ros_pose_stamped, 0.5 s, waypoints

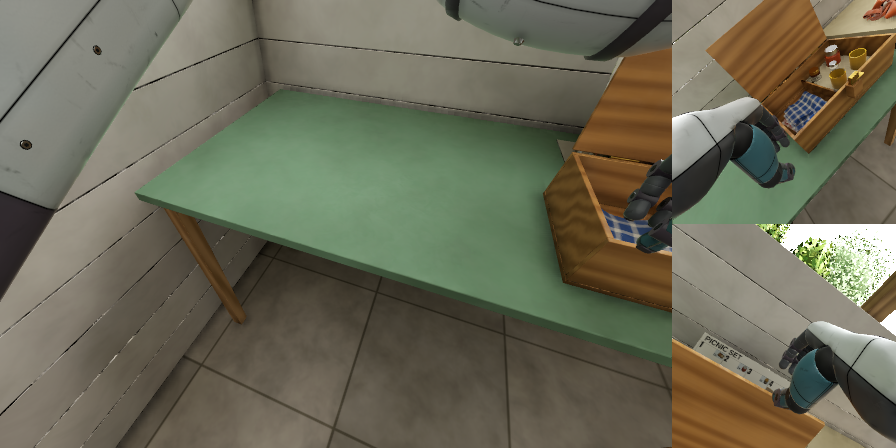R 966 -662 448, 30 -2 -95, 95 -6 30, 38, tips 21 29 153, 30 88 154, 6 87 154. L 568 -267 216, 0 0 -100, -93 38 0, 30, tips 21 -32 153, 30 -83 155, 6 -83 154. Base. Camera 251 23 442, 66 21 -72, 30 -95 0
right_pose: {position: {x: 0.9664, y: -0.6624, z: 0.4479}, orientation: {x: 0.720, y: 0.676, z: 0.104, w: 0.113}}
right_gripper: {position: 0.0381}
right_thumb: {thumb_x: 0.0211, thumb_y: 0.0290, thumb_z: 0.1530}
right_index: {index_x: 0.0300, index_y: 0.0876, index_z: 0.1542}
right_middle: {middle_x: 0.0058, middle_y: 0.0874, middle_z: 0.1543}
left_pose: {position: {x: 0.5682, y: -0.2668, z: 0.2161}, orientation: {x: 0.558, y: -0.830, z: -0.002, w: 0.000}}
left_gripper: {position: 0.0304}
left_thumb: {thumb_x: 0.0211, thumb_y: -0.0322, thumb_z: 0.1530}
left_index: {index_x: 0.0298, index_y: -0.0829, index_z: 0.1545}
left_middle: {middle_x: 0.0058, middle_y: -0.0832, middle_z: 0.1543}
base: {forward: 0.0000, left: 0.0000, turn_left: 0.000}

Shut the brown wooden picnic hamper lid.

right_pose: {position: {x: 0.9685, y: -0.6585, z: 0.4479}, orientation: {x: 0.720, y: 0.677, z: 0.103, w: 0.114}}
right_gripper: {position: 0.0382}
right_thumb: {thumb_x: 0.0212, thumb_y: 0.0291, thumb_z: 0.1530}
right_middle: {middle_x: 0.0058, middle_y: 0.0873, middle_z: 0.1543}
left_pose: {position: {x: 0.5683, y: -0.2652, z: 0.2170}, orientation: {x: 0.558, y: -0.830, z: -0.002, w: 0.001}}
left_gripper: {position: 0.0309}
left_thumb: {thumb_x: 0.0213, thumb_y: -0.0322, thumb_z: 0.1530}
left_index: {index_x: 0.0298, index_y: -0.0822, index_z: 0.1545}
left_middle: {middle_x: 0.0058, middle_y: -0.0837, middle_z: 0.1544}
base: {forward: 0.0001, left: 0.0001, turn_left: 0.000}
